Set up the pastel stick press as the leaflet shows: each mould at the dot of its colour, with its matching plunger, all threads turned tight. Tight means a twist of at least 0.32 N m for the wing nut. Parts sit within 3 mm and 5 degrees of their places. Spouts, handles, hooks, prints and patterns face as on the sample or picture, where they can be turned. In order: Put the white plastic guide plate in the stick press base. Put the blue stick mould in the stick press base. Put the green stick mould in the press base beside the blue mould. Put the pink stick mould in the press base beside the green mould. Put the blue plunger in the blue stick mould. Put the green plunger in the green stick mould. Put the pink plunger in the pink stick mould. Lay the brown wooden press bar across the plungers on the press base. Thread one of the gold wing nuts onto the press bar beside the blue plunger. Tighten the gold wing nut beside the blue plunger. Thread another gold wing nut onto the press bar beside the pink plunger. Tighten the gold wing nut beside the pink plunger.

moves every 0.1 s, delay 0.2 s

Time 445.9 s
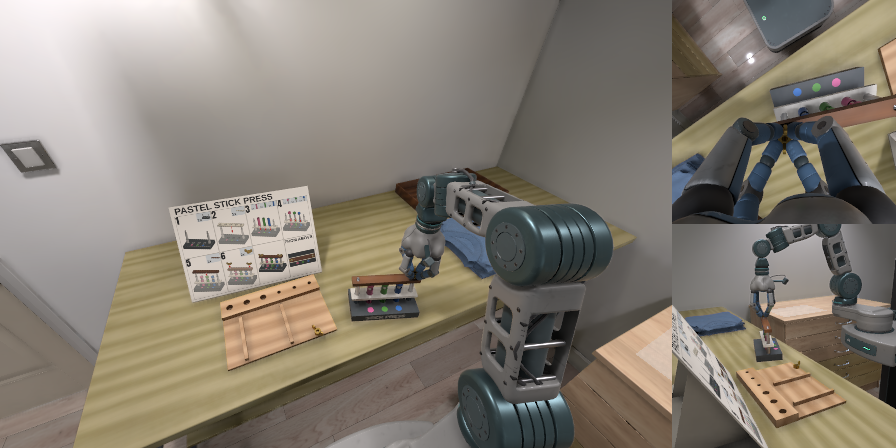C538 R553640381500600502443498582012t500485658i517500657m500516657r485500658e561553312

Ri491502496r510502495
Ri491502496r509502496
Ri490502496r509502496
Ri490502495r509502495
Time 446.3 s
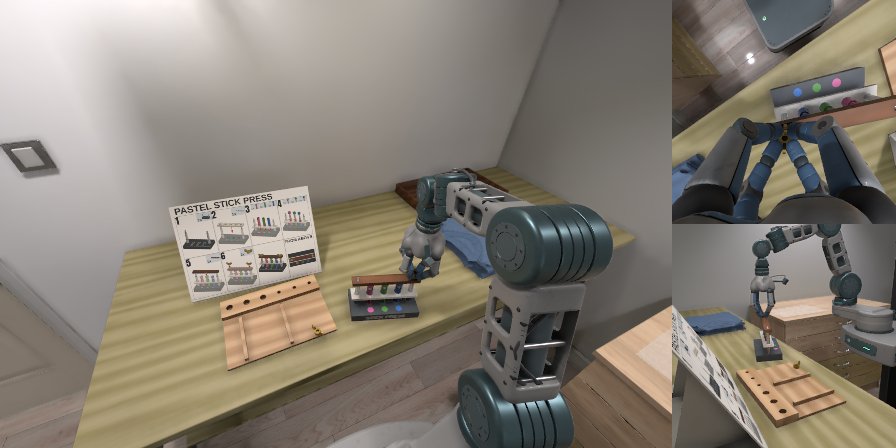C538 R553640381500600502443499582012t500485658i517500657m500516657r485500657e561553312

R500498500i490502495r510502495
R500496500i490502495r509502495
R500495500i490502495r509502495
Ri490502495r509502495
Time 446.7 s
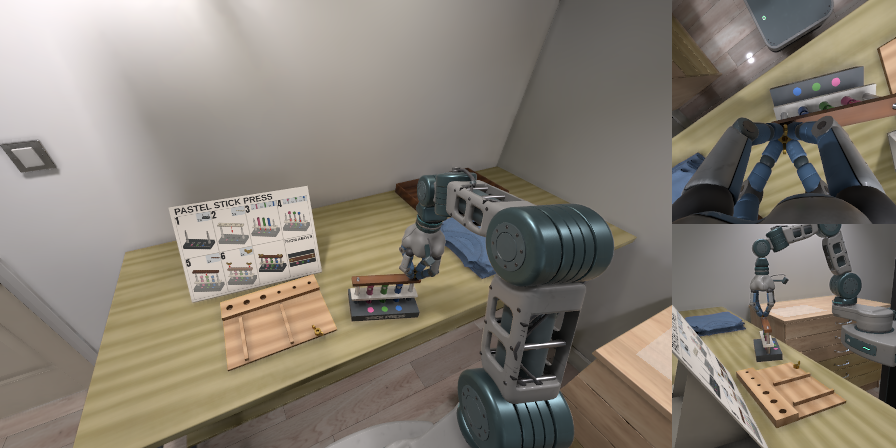C538 R553639381500600502443498582012t500485658i517500657m500516657r485500657e561553312

Ri490502495r510502495
Ri490502495r509502495
Ri490502495r509502496
Ri490502495r509502496
Ri490502495r509502496
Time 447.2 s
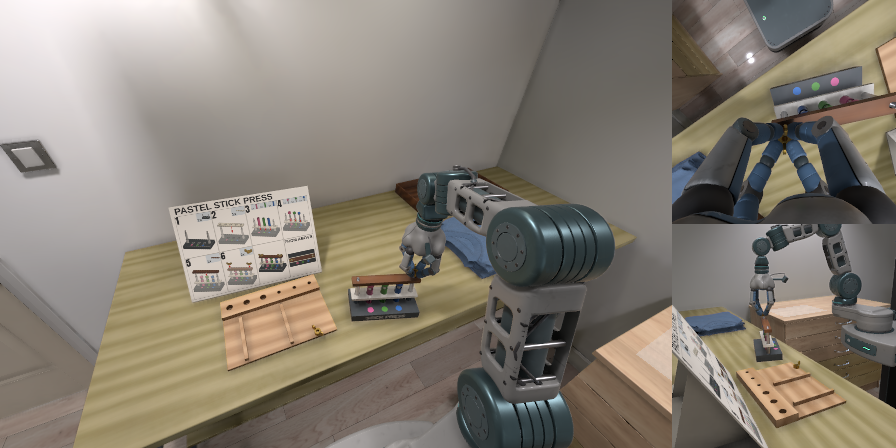C538 R553638382500600502443498582012t500485658i517500657m500516657r484500657e561553312

R500501500i490502495r510502495
Ri491502495r510502495
R500501499i491502495r510502495
R500502499i491502495r509502495
